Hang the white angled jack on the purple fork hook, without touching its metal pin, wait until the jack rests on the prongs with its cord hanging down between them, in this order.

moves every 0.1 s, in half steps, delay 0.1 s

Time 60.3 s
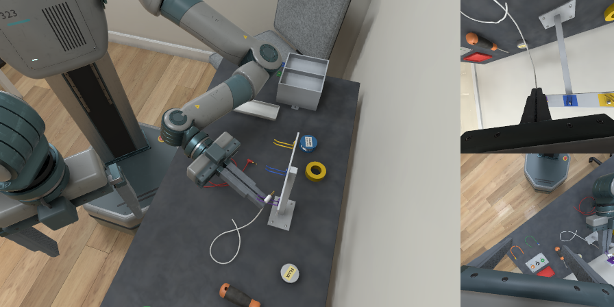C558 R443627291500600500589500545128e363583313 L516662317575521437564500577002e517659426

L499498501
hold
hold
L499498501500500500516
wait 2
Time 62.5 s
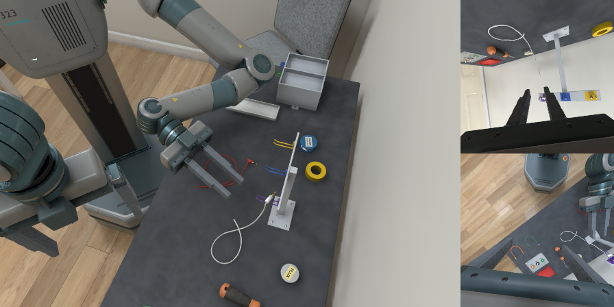C558 R443627291500600500589500545128e363583313 L500664327575521437564500577035e512665424

hold
hold
hold
hold
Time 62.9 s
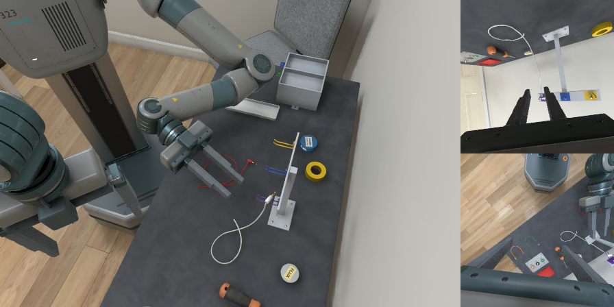C558 R443627291500600500589500545128e363583313 L500664327575521437564500577035e512665424

hold
hold
hold
hold
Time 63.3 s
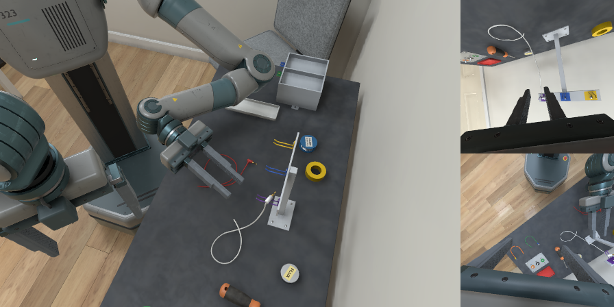C558 R443627291500600500589500545128e363583313 L500664327575521437564500577035e512665424

hold
hold
hold
hold
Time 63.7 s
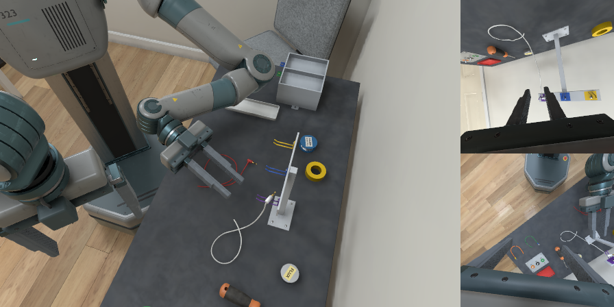C558 R443627291500600500589500545128e363583313 L500664327575521437564500577035e512665424

hold
hold
hold
hold
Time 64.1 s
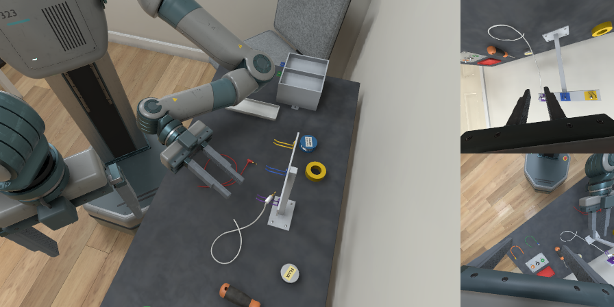C558 R443627291500600500589500545128e363583313 L500664327575521437564500577035e512665424

hold
hold
hold
hold
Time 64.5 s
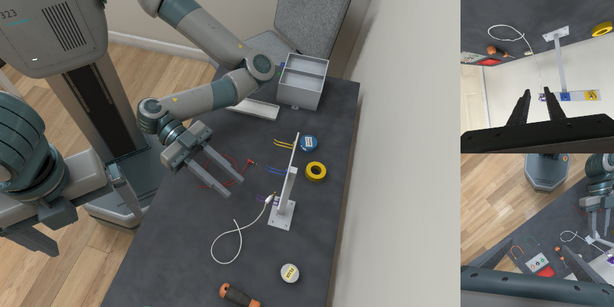C558 R443627291500600500589500545128e363583313 L500664327575521437564500577035e512665424

hold
hold
hold
hold
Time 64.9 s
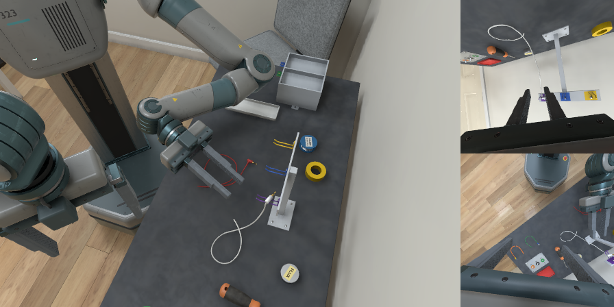C558 R443627291500600500589500545128e363583313 L500664327575521437564500577035e512665424

done
